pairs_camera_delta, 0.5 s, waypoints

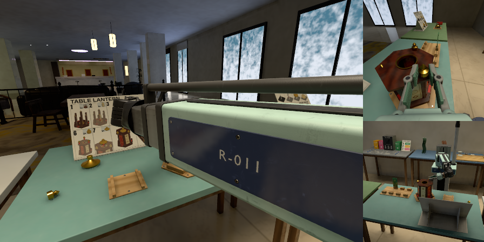R 16 -3 605, 74 8 67, 65 19 -73, 24. Camera 365, -2 -97 -26

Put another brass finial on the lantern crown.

position x=+0 y=+2 z=+1 rotation rx=+0.0 ry=+0.0 rz=+0.1 grip=-9
